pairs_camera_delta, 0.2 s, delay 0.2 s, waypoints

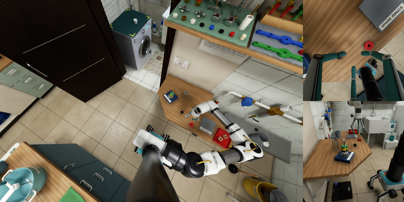R 401 161 1094, 0 36 93, -29 90 -34, 58, tips 0 -35 199, 31 18 199, -31 18 200. Base. Camera 1977, -1 -36 -93

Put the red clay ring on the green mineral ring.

position x=+44 y=+88 z=+36 rotation rx=+0.0 ry=+4.5 rz=+12.0 grip=-1 thumb thumb_x=+0 thumb_y=+0 thumb_z=-1 index index_x=+0 index_y=+0 index_z=+0 middle middle_x=+0 middle_y=+0 middle_z=+0 | base forward=+0 left=+0 turn_left=+0.0
